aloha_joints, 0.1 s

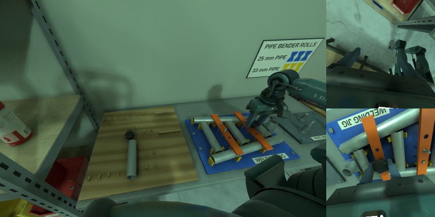R joints 104 105 -107 106 -95 88 -161, 295 -547 87, 1 -1 -100, 30 96 0, 39. L joints 107 118 -88 139 -82 107 -152, 201 421 175, 0 0 -100, 8 -100 0, 110. Torso joints 373. Base. Head -24 40. Camera 107 -35 490, 70 -31 -64, -41 -91 0
[1.872, 2.051, -1.536, 2.432, -1.433, 1.874, -2.661, 1.00, 1.820, 1.827, -1.867, 1.844, -1.653, 1.528, -2.814, 0.35, 0.373, 0.000, 0.000, 0.000, -0.417, 0.698]

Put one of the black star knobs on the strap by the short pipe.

[1.872, 2.052, -1.535, 2.432, -1.433, 1.874, -2.662, 1.00, 1.815, 1.830, -1.873, 1.845, -1.653, 1.519, -2.816, 0.28, 0.373, 0.000, 0.000, 0.000, -0.416, 0.698]
